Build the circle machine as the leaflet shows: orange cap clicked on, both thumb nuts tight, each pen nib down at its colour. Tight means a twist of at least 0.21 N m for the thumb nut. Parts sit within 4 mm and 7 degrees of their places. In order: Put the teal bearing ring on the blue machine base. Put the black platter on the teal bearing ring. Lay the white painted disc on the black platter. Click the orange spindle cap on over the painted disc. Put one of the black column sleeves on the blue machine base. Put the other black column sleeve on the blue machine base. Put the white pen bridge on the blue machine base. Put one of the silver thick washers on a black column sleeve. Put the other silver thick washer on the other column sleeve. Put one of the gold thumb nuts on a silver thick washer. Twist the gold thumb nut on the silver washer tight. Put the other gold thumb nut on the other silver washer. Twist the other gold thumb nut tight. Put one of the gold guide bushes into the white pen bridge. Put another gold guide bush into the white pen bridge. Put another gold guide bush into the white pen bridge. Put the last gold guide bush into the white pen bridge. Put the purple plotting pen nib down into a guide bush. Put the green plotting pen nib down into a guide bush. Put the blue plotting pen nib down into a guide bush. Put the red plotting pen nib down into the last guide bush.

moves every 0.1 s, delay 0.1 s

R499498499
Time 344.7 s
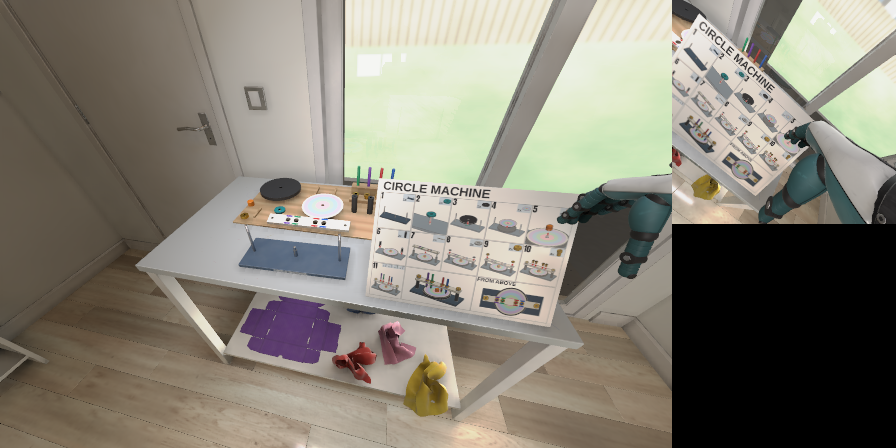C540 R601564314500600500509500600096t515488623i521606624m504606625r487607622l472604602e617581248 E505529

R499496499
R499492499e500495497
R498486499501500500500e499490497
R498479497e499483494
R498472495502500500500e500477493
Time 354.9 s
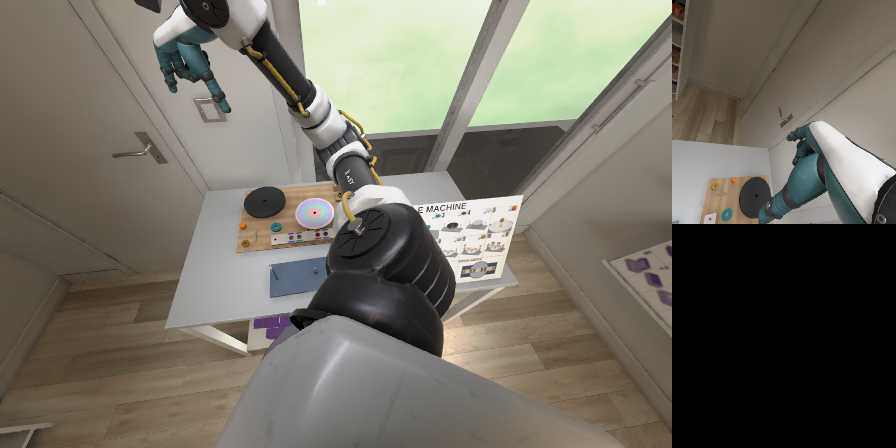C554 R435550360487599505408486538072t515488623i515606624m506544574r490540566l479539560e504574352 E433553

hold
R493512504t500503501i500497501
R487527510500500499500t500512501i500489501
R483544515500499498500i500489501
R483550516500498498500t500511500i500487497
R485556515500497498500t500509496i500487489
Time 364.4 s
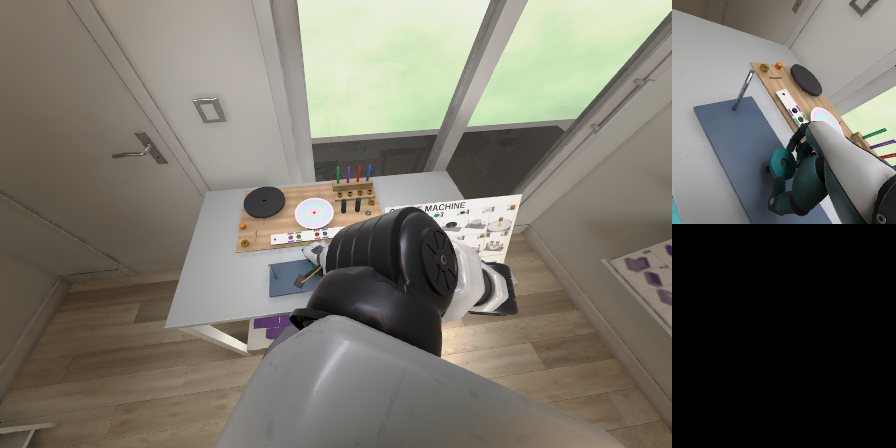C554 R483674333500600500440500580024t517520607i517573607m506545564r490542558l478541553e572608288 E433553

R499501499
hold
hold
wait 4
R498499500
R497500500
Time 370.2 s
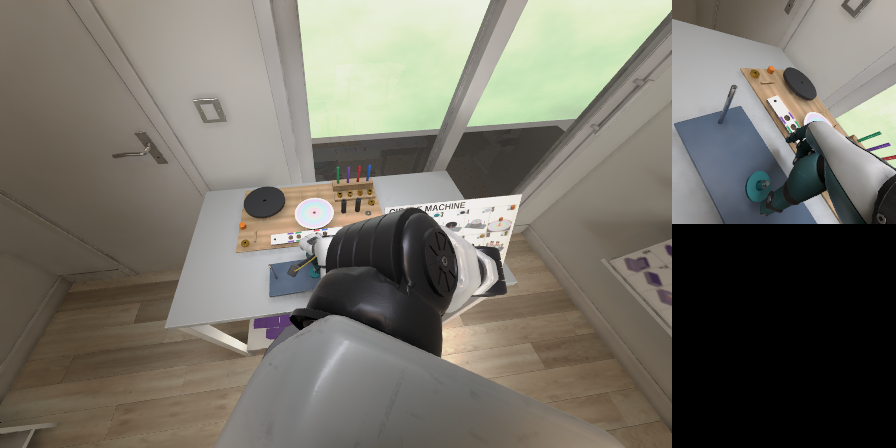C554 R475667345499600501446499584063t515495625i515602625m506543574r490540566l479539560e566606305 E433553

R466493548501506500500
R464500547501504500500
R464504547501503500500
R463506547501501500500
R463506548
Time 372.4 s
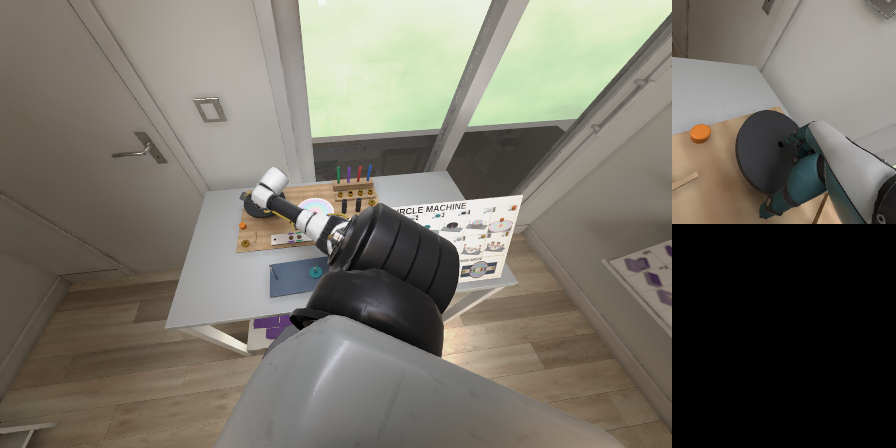C554 R432672403497600502441496581065t515492624i515601625m506543574r490540566l478539560e502617323 E433553

hold
hold
hold
R500505498500499499500
R500512498
R500518497
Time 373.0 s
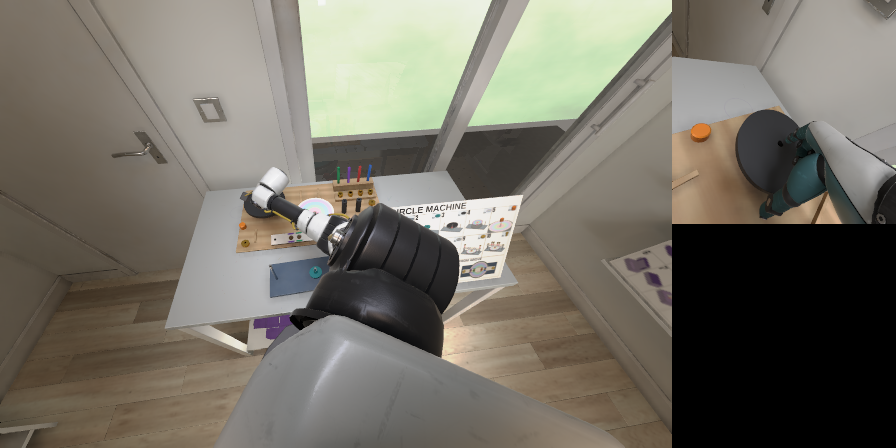C554 R432673402498600502440497580065t515492624i515601625m506543574r490540566l478539560e502617323 E433553

R500517498
R500513499501500500500
R500509499
R501508498
R502510498
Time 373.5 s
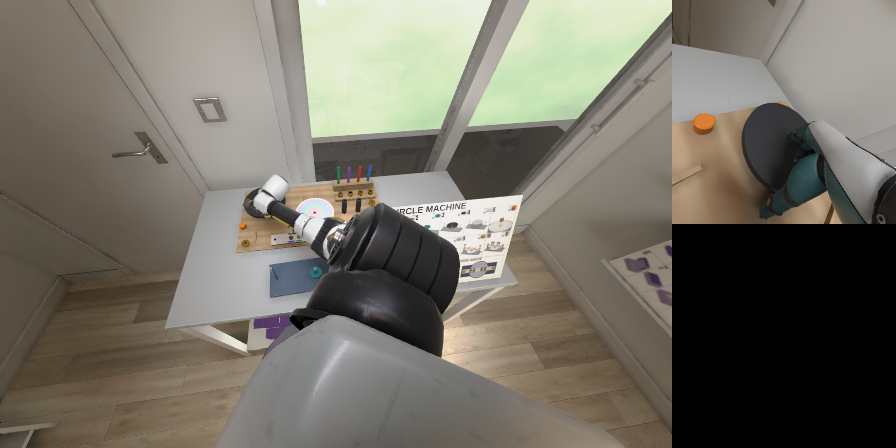C554 R432679403497600504440496580065t515492624i515602625m506543575r490540566l478539560e499617322 E433553

R502512498
R502513498
R502513498
hold
hold
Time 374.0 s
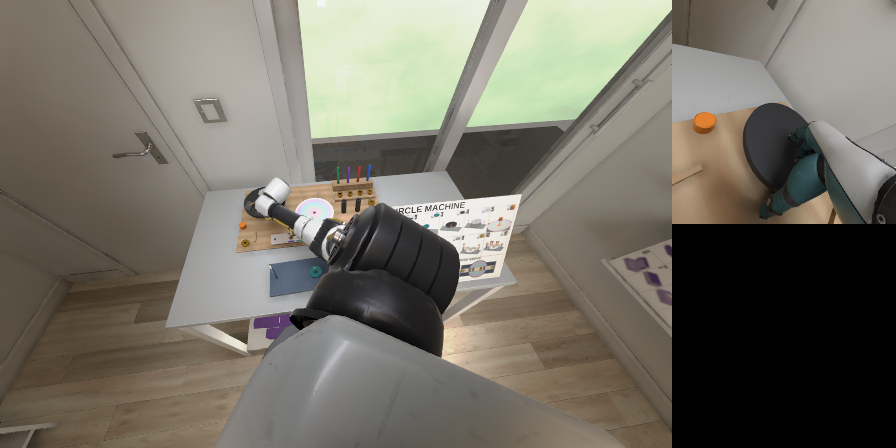C554 R431680404495600506440493580065t515492624i515602625m506543575r490540566l478539560e498618323 E433553

Rt500505500
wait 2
Rt500504500
Rt500505500
hold
Rt500504500
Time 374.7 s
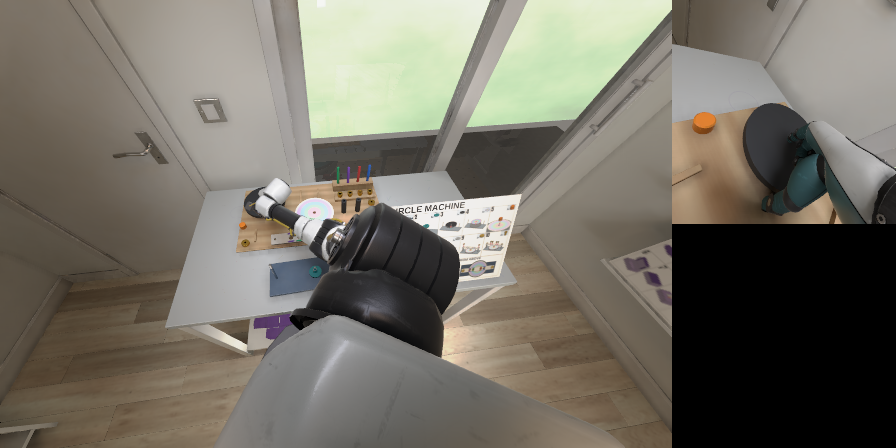C554 R431680404495600506440492579053t515504625i515601625m506543575r490540566l478539560e498618322 E433553

Rt499504500
Rt499504500
Rt500504500
Rt500504500
Rt500504500
Rt500504500
hold
Rt500504500i500494502
Rt501517498i501480503m500500497r500500497l501500498
Rt502529496i502467503l501500497
Rt502533494i502463502m500500497r500500497
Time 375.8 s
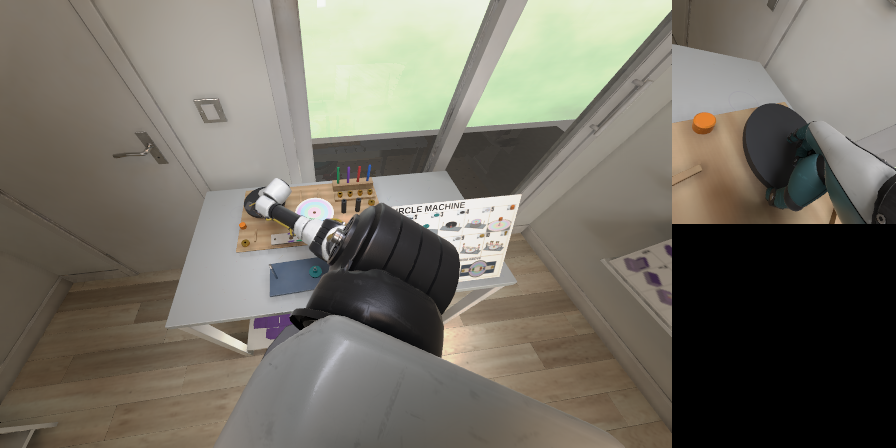C554 R431681404495600506440492580047t515510624i514600625m506544572r490540564l479539558e498617322 E433553

R503508497m500500497r500500497l501500497
R503498497m500500497r500500497
R504488495m500500497r500500497l500500498
R510482489498503498500m500500497r500500497l500500498
R517479479499506499500
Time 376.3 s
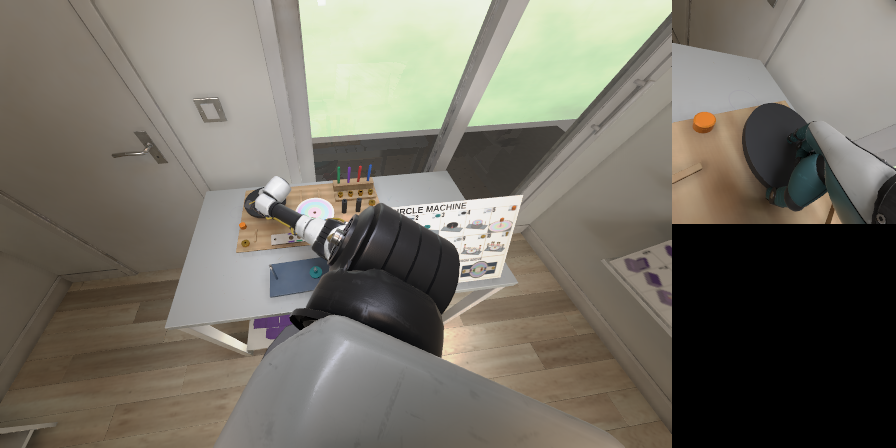C554 R434677400498600503442496581046t515510625i515599626m506544567r490540559l479539554e503618320 E433553

R527478467500510500500m500500497r500501497l500501498
R533476457501513500500
R536477452501514501500t503533493m500500497l500501498
R536477451501513501500
R535479451501511501500m500501498r499501499l500501499
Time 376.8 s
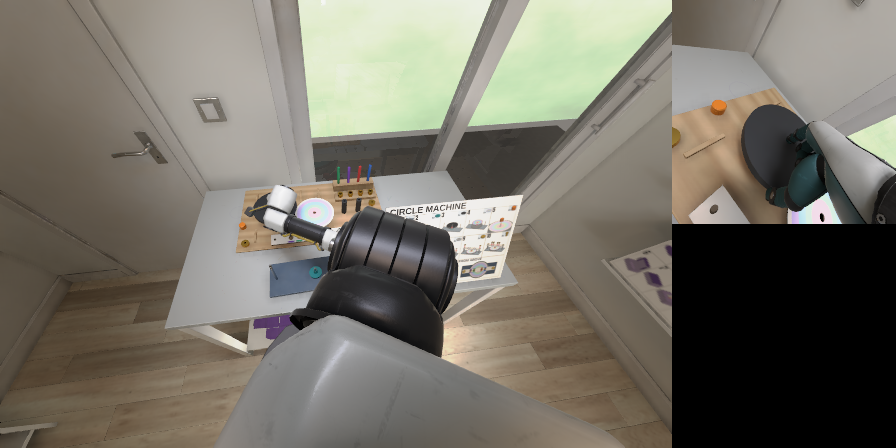C554 R448669382498600504458495591046t515509625i515598626m506544564r491541557l479541552e528622314 E433553

R534480450502508501500
R533483448502505501500
R533485447r500502499
R533489446501499500500
R533492446502495500500
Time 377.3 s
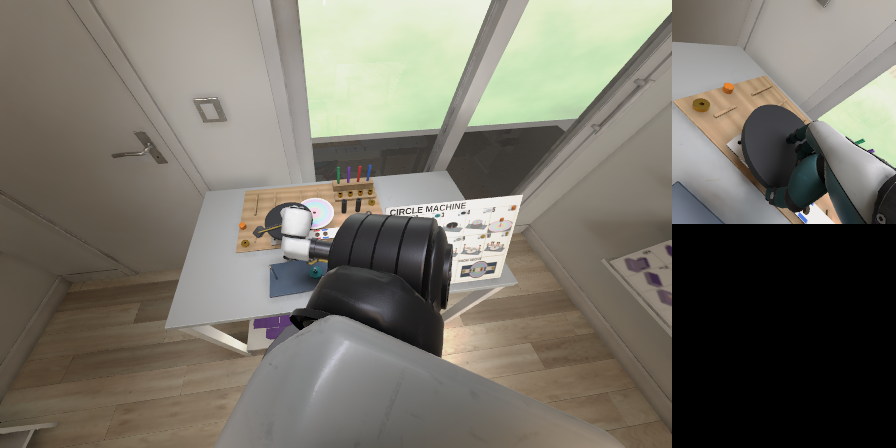C554 R465663358498600507465493593047t515510624i515598626m506545563r490543556l478541551e550618305 E433553

R533496446502492500500
R533499446502490501500
R534504447501489501500t502525493i502476494
R535509449500488500500t502529491i504470485
R497499502500500500500t497487507i499499500m500499512r500497510l501498508
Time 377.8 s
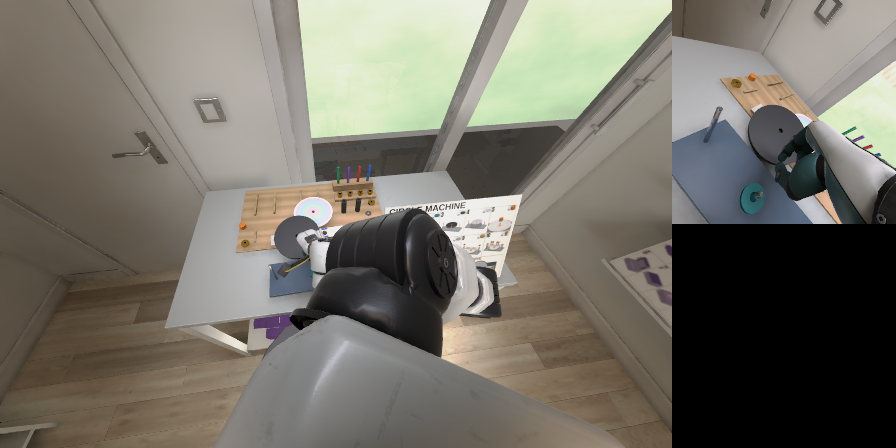C554 R482664332496600509450490586000t518550618i517557623m506544563r490543556l478541551e571609284 E433553

R483495521500505500500t497485507i498503502
Rt498489505i499500501
Rt499500501i500496500
Rr500500501
Rt500504500i500496500
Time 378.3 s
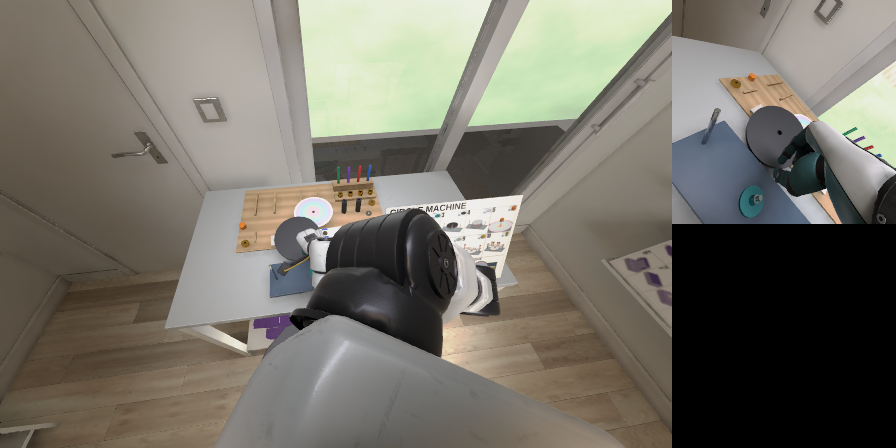C554 R477662339496600509455490589000t515538624i516556625m506544574r490540566l479539559e568612289 E433553

Rt500500501i500498500
R494498502500497500500t500484500i499516500
R489497505499492499500t500471500i499524500
R478496512499486498500t500463500i498535500
R468497518498482498500t501470500i500534499
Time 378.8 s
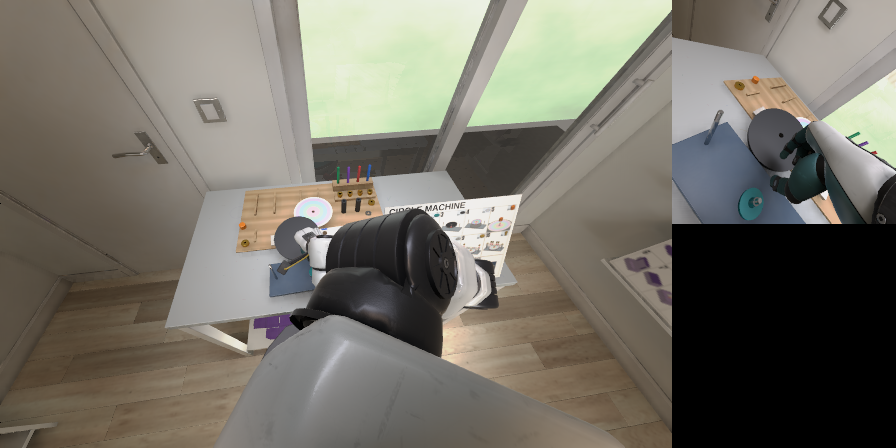C554 R474662341496600508447491584033t515513625i515578626m506544575r490540566l479539559e567610297 E433553

R462497523498480497500i500523499
R461497524498479497500t500490499
R466497523498478496500
R472497521499478496500
R479497520499479497500
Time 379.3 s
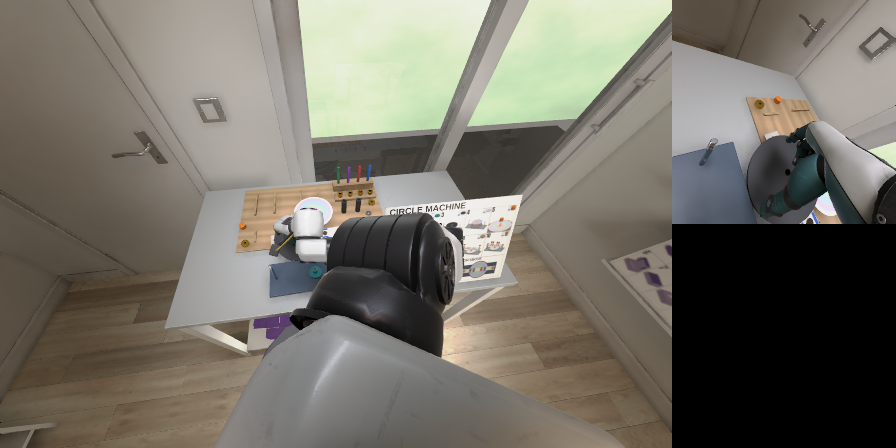C554 R458661352500600504421498561065t515493624i515602625m506544575r490540566l479539559e556608316 E433553

R483498518499479497500
R487498516499479497500
R491498515500478497500
R494499514500478497500
R497499513500479497500
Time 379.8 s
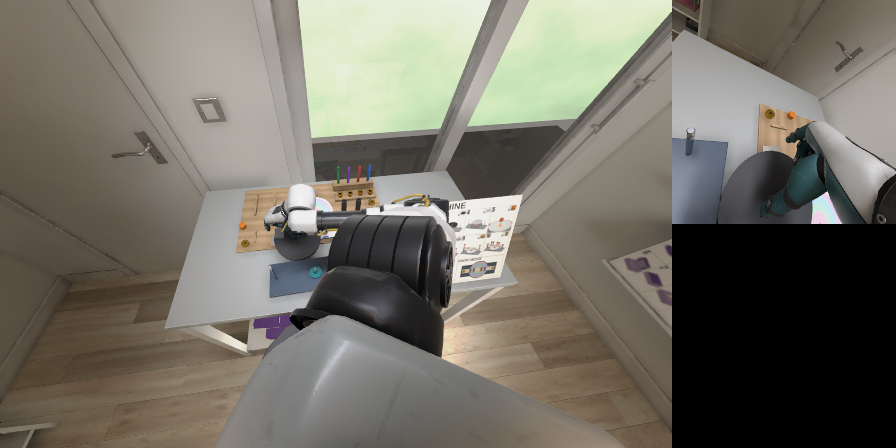C554 R453661360504600504404503529065t515492624i515601625m506544575r490540566l479539559e550600329 E433553

R499499511500479497500
R501499511501479497500
R503500511501478497500
R505500510501478498500
R506499509501478498500
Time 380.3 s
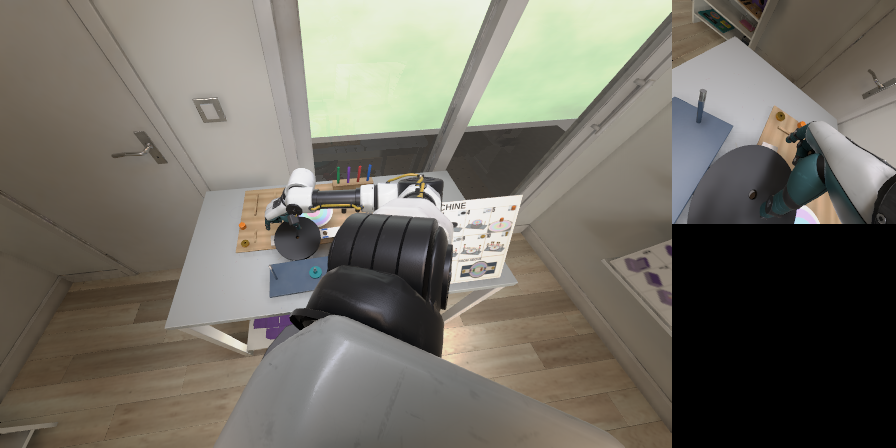C554 R454661366507600507401508490065t515492624i515601625m506544575r490540566l479539559e547593337 E433553

R507499509501478498500
R507500508501478498500
R508500508501479498500
R509500508501479498500
R510500508501478498500
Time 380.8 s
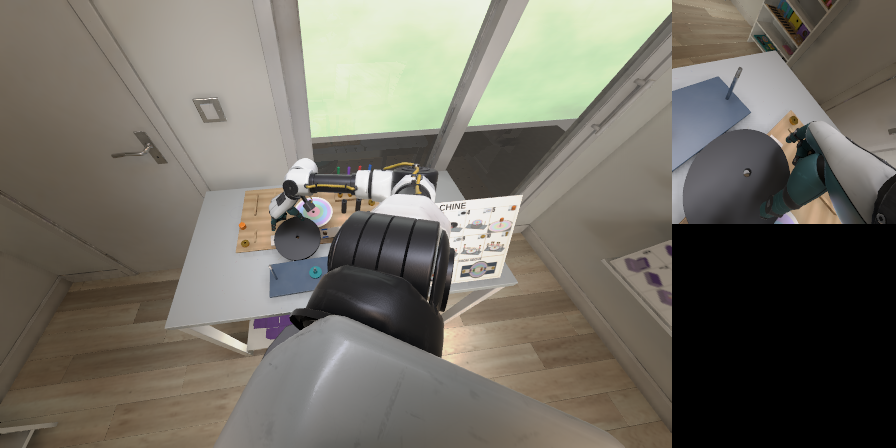C554 R458662371507599511409511460065t515492624i515601625m506544575r490540566l479539559e543590340 E433553

R511501507501478498500
R511501507502478499500
R511501507502478499500
R511501507501478499500
R511501507501479499500
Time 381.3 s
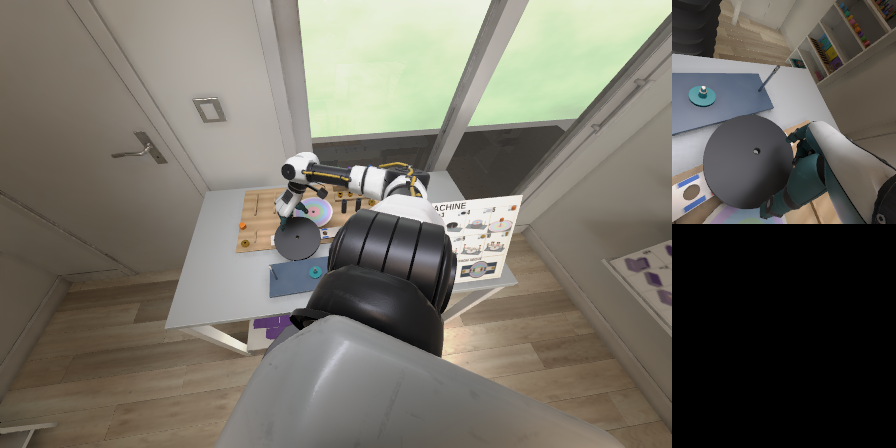C554 R463663375504599515430514430065t515492624i515601625m506544575r490540566l479539559e538593340 E433553

R511501507501479499500
R511501506502478499500
R510502505502478499500
R508504504501482499500
R505508502500488500500
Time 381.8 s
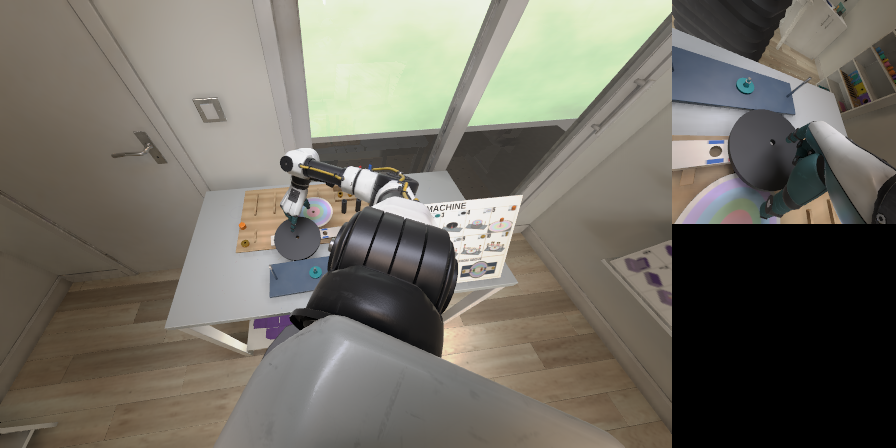C554 R468665378499598517460516410065t515492624i515601625m506544575r490540566l479539559e532597340 E433553

R502507500500494500500
R501504499
hold
R500499499
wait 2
R501506498501499499500
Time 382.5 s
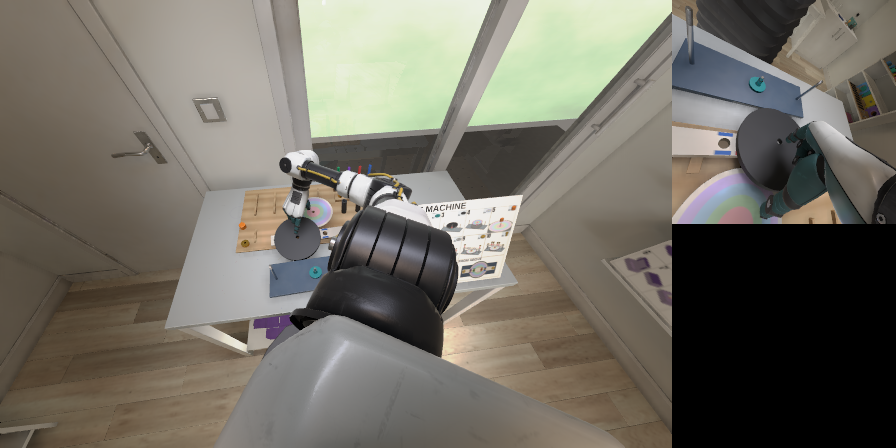C554 R469667378498598517463516408065t515492624i515601625m506544575r490540566l479539559e530599339 E433553

R502513497
R502518498
R501517501
R500514501
R500510501
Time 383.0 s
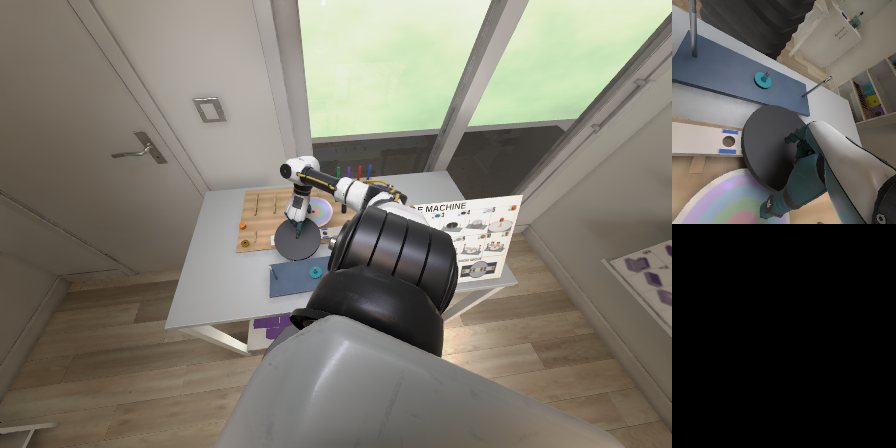C554 R469674378499598518464516408065t515492624i515602625m506544575r490540566l479539559e526604336 E433553

R500509501
R500510501i500498501
R500512502i501497501
R500513502
R500513502i501496501
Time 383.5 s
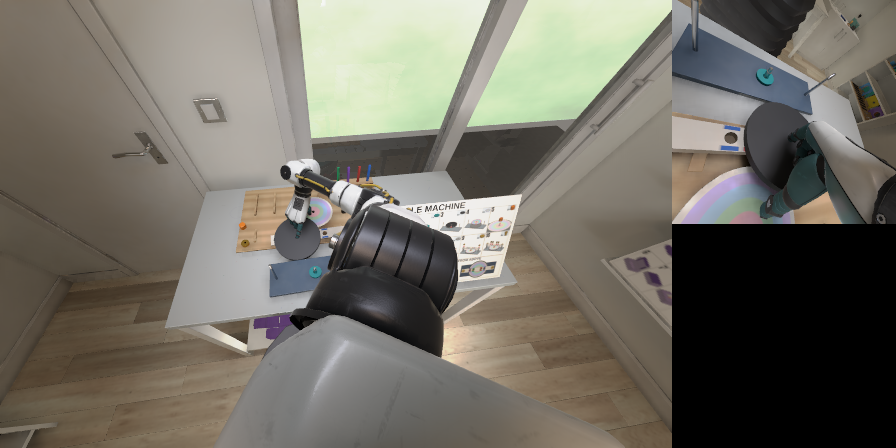C554 R469676380497599516465514407066t515493624i514603624m506544575r490540566l479539559e522605337 E433553

hold
hold
Ri502496501
hold
Rt500506500i501499500
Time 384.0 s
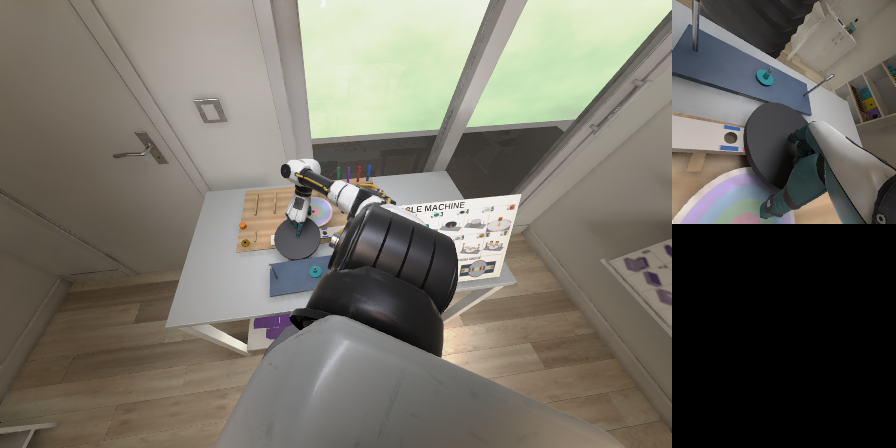C554 R469676380497599514465512407065t515493624i515602625m506544575r490540566l479539559e521605337 E433553

Ri501500500
Rt500505500
Rt500505500
R500512501t500505500
Rt500505500i501500500
Rt500505500
Rt500505500
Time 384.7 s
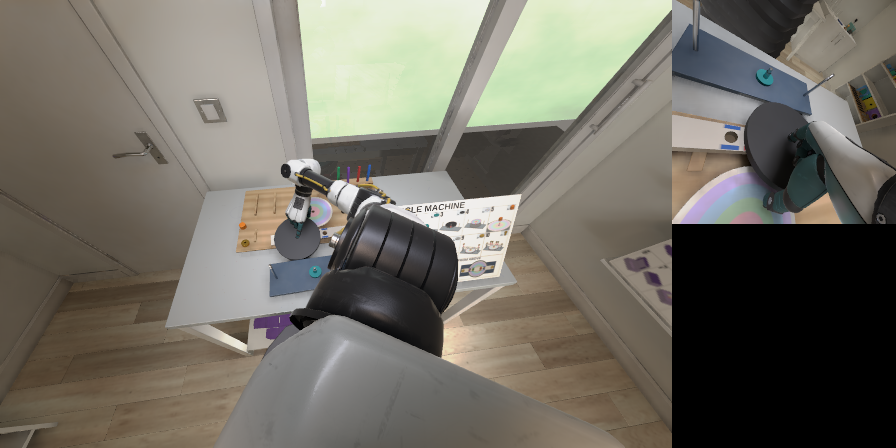C554 R469677381497599514465512407053t515506624i515604624m506544575r490540566l479539559e520605337 E433553

Rt500505500
Rt500505500
Rt500504500
Rt500504500
Rt500504500
hold
Rt500498500
Rt501510499i501487503m500500498r500500499l500500499
Rt501523496i501474504m500500497r500500497l500500497
Rt502533493i502463504m500500497
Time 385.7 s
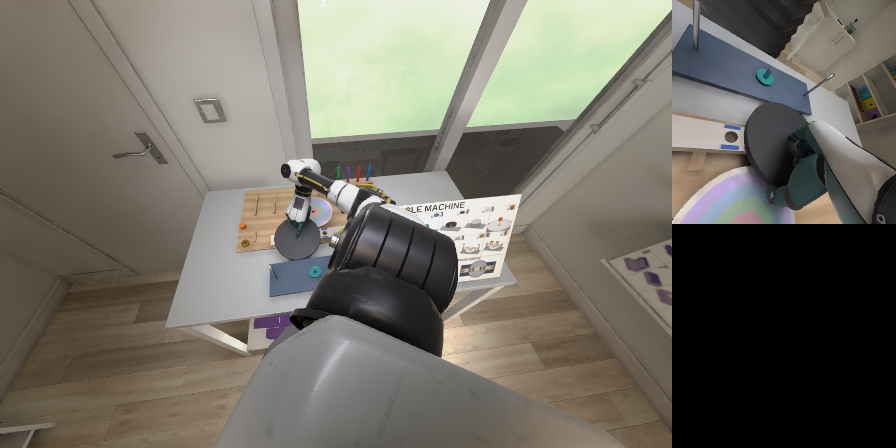C554 R469677380496599514465512407046t515512624i515602625m506544573r490540565l479539558e521605337 E433553

Rm500500497r500500497
Rm500500497r500500497l501501498
Rm500500497l501501498
Rm500500497r500500497l501501498
Rm500500497r500500497l500500498
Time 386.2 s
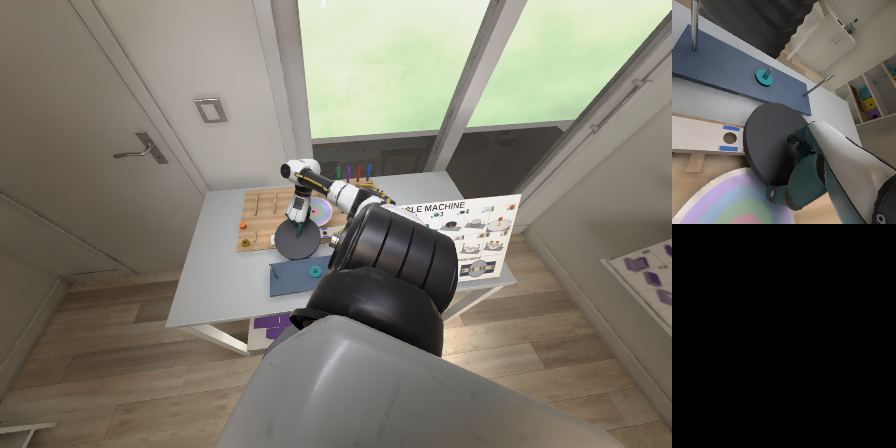C554 R469677380497599514465512407045t515512625i515601625m506544568r490540561l479540555e521605337 E433553

hold
R501509501m500500497r500501497l500500498
R501503500
R501497499
R501491499m500501498r499501499l500501499
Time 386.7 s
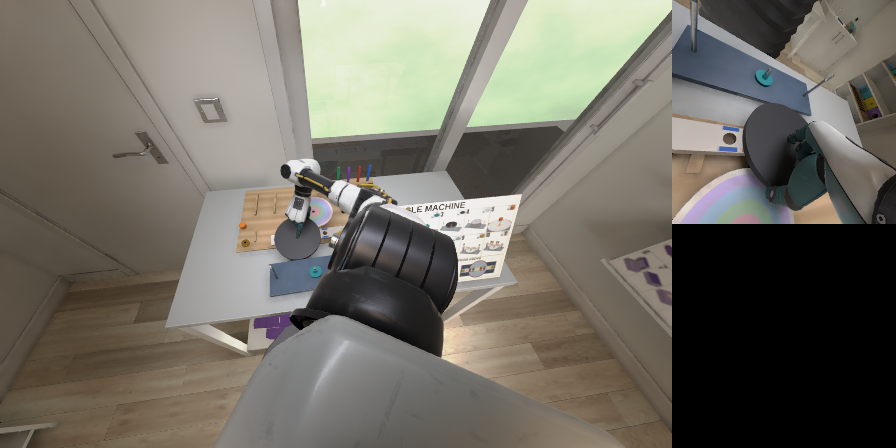C554 R469676379498599515464513408045t515512625i515601625m506544564r490541557l479540552e523605337 E433553

R501486499
R500482498
R500484498t502535492i501469502r500502499
Rt502530491i501477497
Rt503532491i504469484
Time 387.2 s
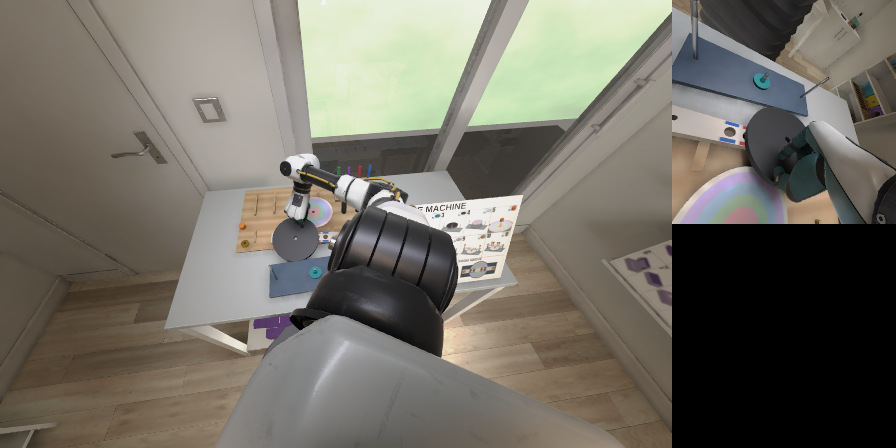C554 R469670379499598518464516408000t517546617i517561627m506545563r490543556l478541551e528601337 E433553

Rt502529492i504472483
Rt498484508i500497501m500499511r500497510l501498508
Rt498487506i500498501
Rt498489505i501495500
Rt499498502i501493499m500500503
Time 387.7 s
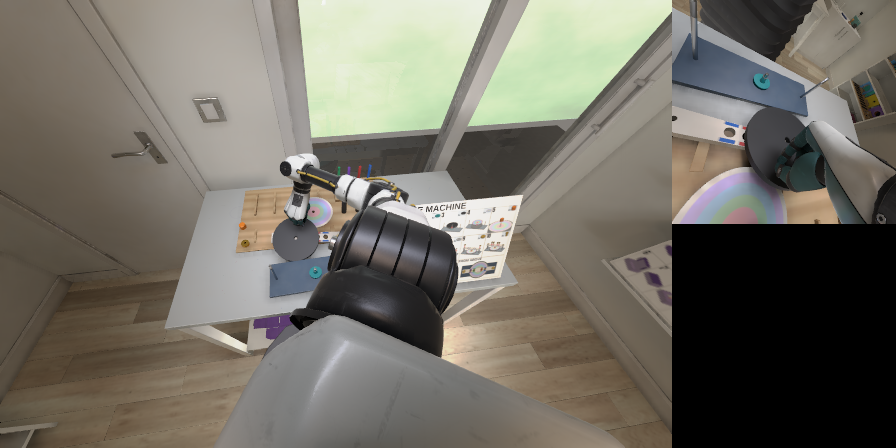C554 R469671379499598518464517408000t515542624i516557626m506544573r490540565l479539559e528601337 E433553

Rt500501501i501495500r500500501l500500501
Rt500488500i499507499
Rt500477500i499516500
Rt500466500i499531500
Rt500462500i499538500
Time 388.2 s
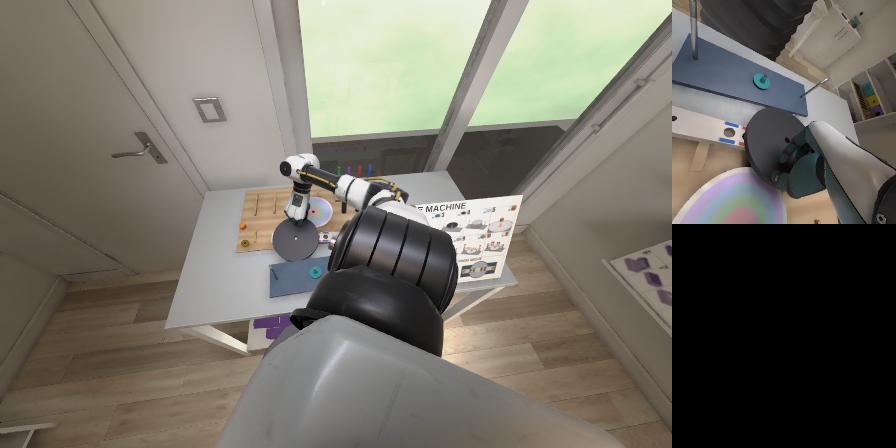C554 R469671379499598518464516408030t515515625i515577626m506543574r490540566l479539560e528601337 E433553

Rt500472499i500530499
Rt500484499
hold
Ri500502500
R499497498
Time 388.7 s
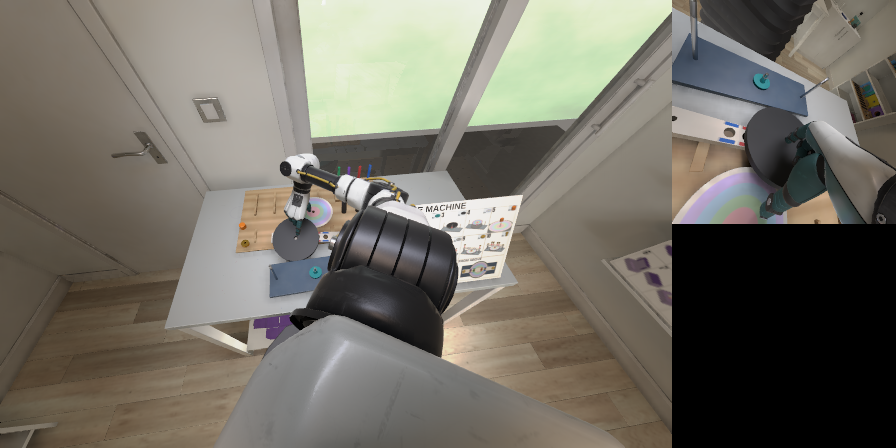C554 R469671379499598518464517408065t515492624i515602625m506543574r490540566l479539560e528601337 E433553

R496494498501498499500
R494490497503496499500
R492489497504495498500
R493490497503496498500
hold
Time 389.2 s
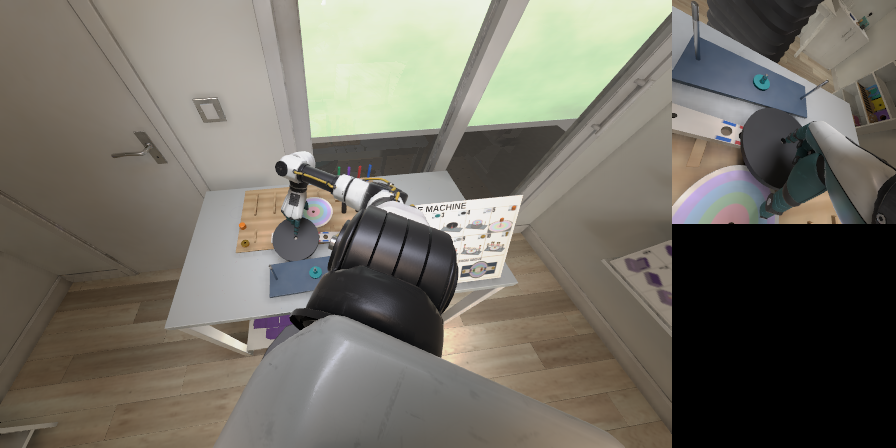C554 R467667378500598522469521407065t515492624i515602625m506543574r490540566l479539560e527602337 E433553

R498497498501499500500
hold
hold
hold
R500507497
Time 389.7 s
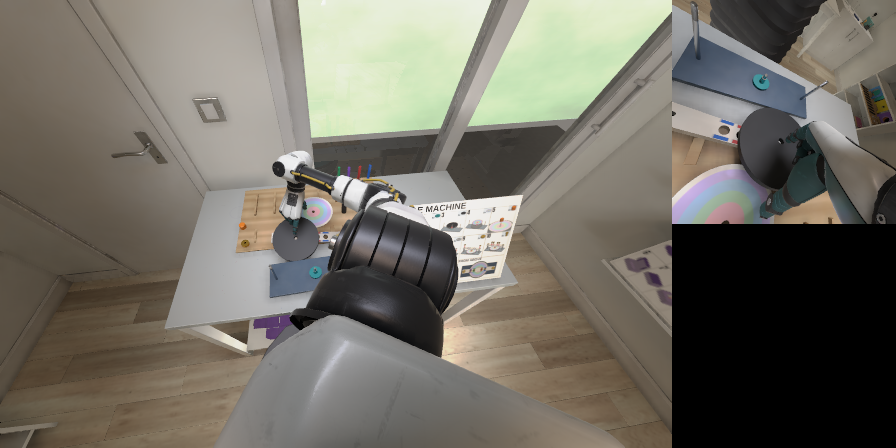C554 R466667378499597523470521407065t515492624i515602625m506543574r490540566l479539560e527602337 E433553

R500515496500499500500
R500520498
R500519501
R500515502
R500511502
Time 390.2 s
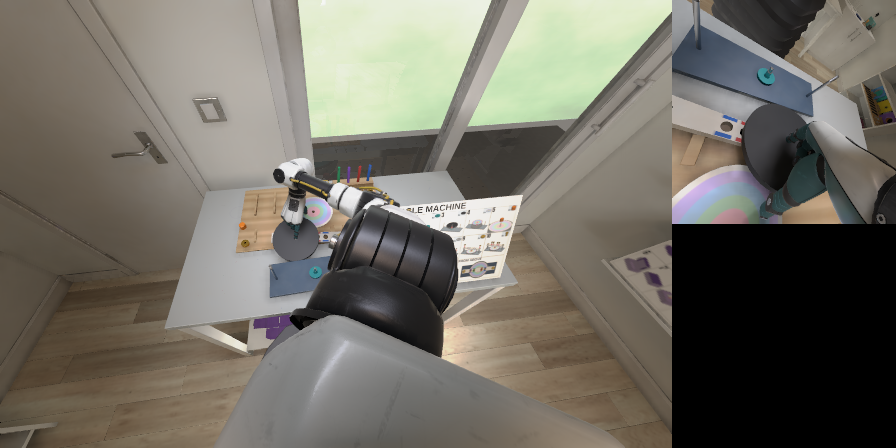C554 R466675378499598522471521407065t515492624i515602625m506543574r490540566l479539560e523606334 E433553

R500510502
R500512502i500499500
R500512501
Ri501498501
hold
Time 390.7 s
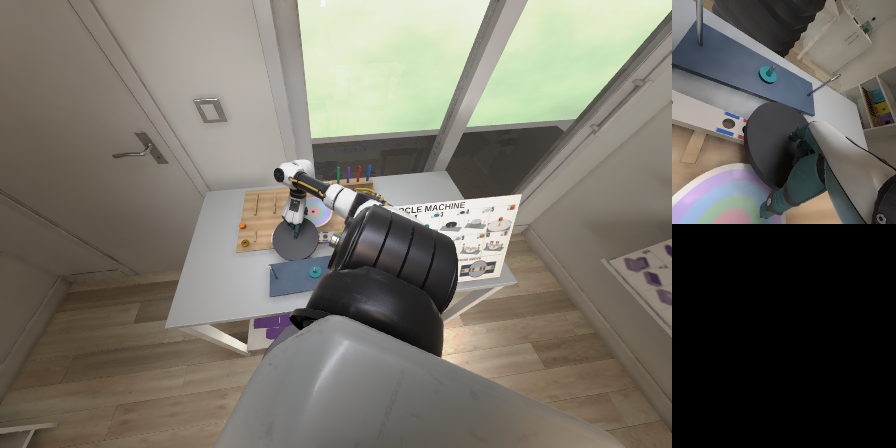C554 R466676379498598520471518406065t515492624i514602624m506543574r490540566l479539560e519607335 E433553

Ri502497501
hold
R500508501504501498500i502498501
R500507500505501498500
R500505499i502497502
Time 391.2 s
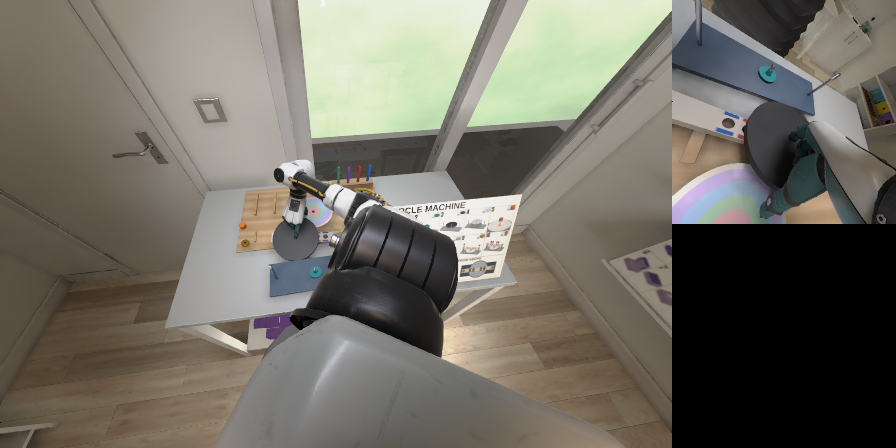C554 R466676379499598521471520406065t515492624i515601625m506543574r490540566l479539560e519607335 E433553

R500504499505500498500
hold
R501505501504500499500
hold
Ri502501500
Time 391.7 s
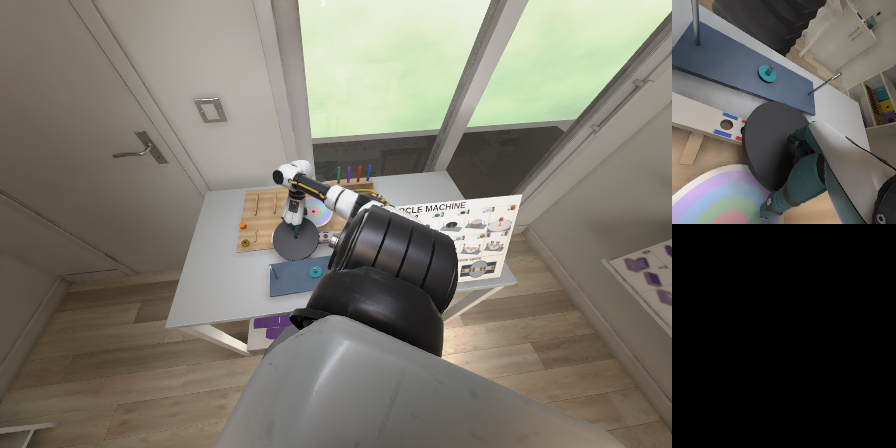C554 R466676379499597523471522407064t515492624i515599626m506543574r490540566l479539560e521607335 E433553

hold
Rt500504500i501502500
Ri500501500
Rt500504500
Rt500504500i500501500
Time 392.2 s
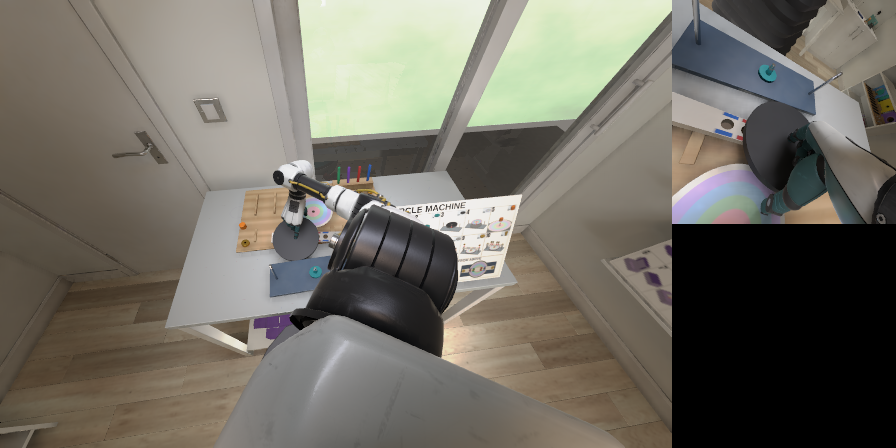C554 R466676379499597523471522407059t515499625i514602625m506543574r490540566l479539560e521607334 E433553

Rt500504500
Rt500504500
Rt500503500
Rt500503500
Rt500504500
hold
Rt500503500
Rt500503500
Rt500503500
Rt500503500
Rt500503500
Rt500503500
hold
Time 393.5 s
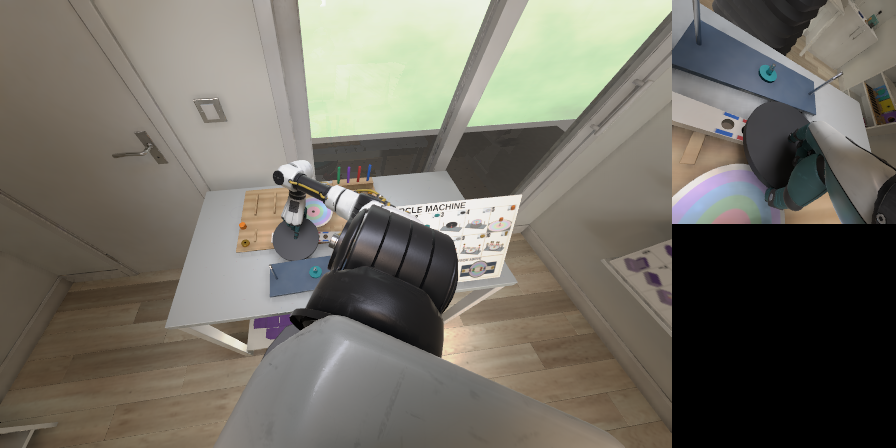C554 R466676379499597523471522407048t515509625i514601625m506543574r490540566l479539560e521607334 E433553

Rt500498500i501500500
Rt500511499i501487503m500500499r500500499l500500499
Rt501524497i501474504m500500497r500500497l500500497
Rt502534494i502465502
Rm500500497r500500497l501500497
Rm500500497r500500497l501501498
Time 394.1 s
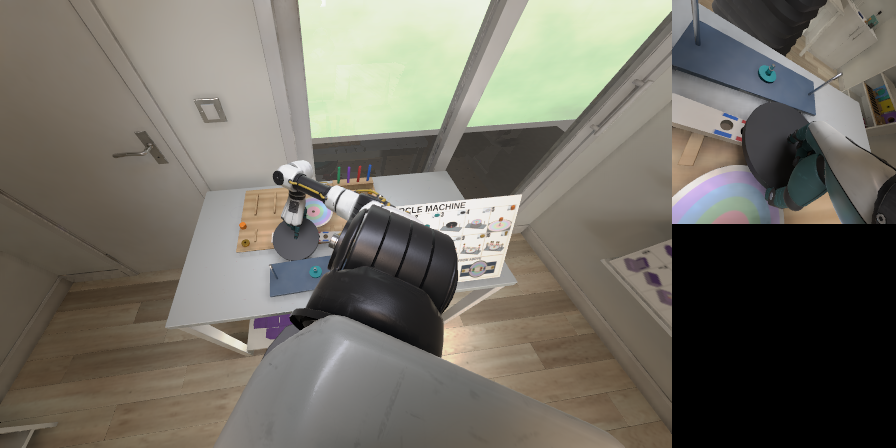C554 R466676379499597523471522407046t515510625i515600626m506543571r490540563l479539556e521607335 E433553

Ri502465502m500500497l501501498
Rm500500497r500500497l500500498
hold
Rm500500497r500501497l500500498
hold
